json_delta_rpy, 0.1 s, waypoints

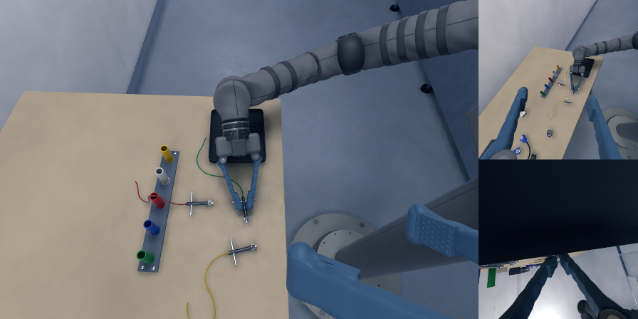R 503 48 18, -26 81 -52, -95 -31 0, 5. L 384 193 408, 60 -42 -68, -78 -46 -41, 124. Camera 473 247 606, 10 -47 -88, -98 -19 -1

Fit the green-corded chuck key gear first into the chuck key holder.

{"right": {"position": {"x": -0.5, "y": -0.7, "z": 1.1}, "rotation": {"roll": -0.1, "pitch": -0.2, "yaw": 0.2}, "grip": 0.00}}
